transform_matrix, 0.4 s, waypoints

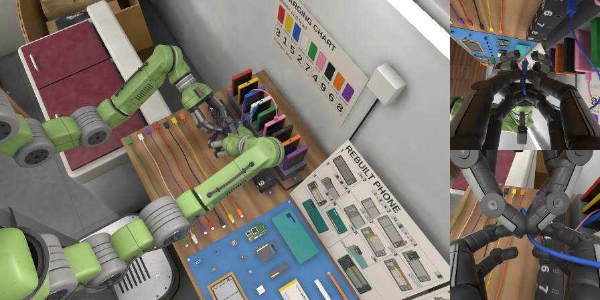R 594 27 155, -15 70 -69, 98 21 0, 21, tips 18 -19 131, 18 18 130, -18 17 130, -18 -18 130. L 592 35 205, 20 -85 -48, 97 25 -3, 1, tips 18 7 146, 18 -10 146, -18 -4 147, -18 6 148. Base. Camera 366 -433 1172, 19 37 -91, 87 -49 -2
right matrix: -0.144 0.978 -0.149 0.594 0.679 0.207 0.704 0.027 0.720 0.000 -0.694 0.155; gripper: 0.021; thumb: 0.018 -0.019 0.131; index: 0.018 0.018 0.130; middle: -0.018 0.017 0.130; ring: -0.018 -0.018 0.130
left matrix: -0.150 0.968 0.203 0.592 0.457 0.250 -0.854 0.035 -0.877 -0.035 -0.480 0.205; gripper: 0.001; thumb: 0.018 0.007 0.146; index: 0.018 -0.010 0.146; middle: -0.018 -0.004 0.147; ring: -0.018 0.006 0.148
base: 0.000 0.000 0.000

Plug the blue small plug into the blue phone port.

right matrix: -0.144 0.978 -0.150 0.593 0.680 0.208 0.703 0.027 0.719 -0.001 -0.695 0.155; gripper: 0.028; thumb: 0.018 -0.023 0.131; index: 0.018 0.021 0.130; middle: -0.018 0.020 0.131; ring: -0.018 -0.020 0.131
left matrix: -0.150 0.968 0.203 0.592 0.456 0.250 -0.854 0.035 -0.878 -0.035 -0.478 0.205; gripper: 0.000; thumb: 0.018 -0.007 0.139; index: 0.018 0.011 0.135; middle: -0.018 0.019 0.133; ring: -0.018 -0.019 0.134
